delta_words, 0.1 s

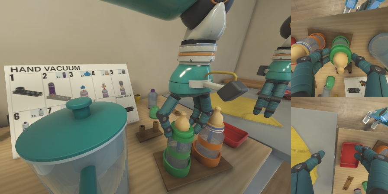R 399 148 295, 0 100 0, -79 0 -61, 76, tips 0 -47 146, 12 46 146, -12 46 147. L 88 152 193, 0 100 3, -95 1 -32, 51, tips 0 38 145, 12 -31 146, -12 -30 147. Base. Head -5 21. Camera 1063, 0 35 94, 100 0 0

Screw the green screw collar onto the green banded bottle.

R right 0 open 1t500500500i500500500m500500500 L down 1 near 1 ccw 2 open 3t500502500i500498500m500498500
